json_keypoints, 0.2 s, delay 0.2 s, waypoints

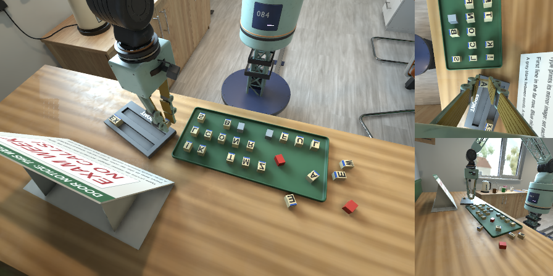R 847 -172 90, -1 2 -100, 98 -19 -1, 27. Camera 1179 107 592, -51 -23 -83, -33 94 -5
{"arm": {"points": [848.1, -174.5, 210.1, 824.2, -167.6, 90.4, 870.1, -176.6, 89.9]}}

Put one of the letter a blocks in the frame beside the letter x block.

{"arm": {"points": [860.7, -289.3, 205.3, 842.6, -284.1, 85.3, 878.1, -294.8, 85.3]}}
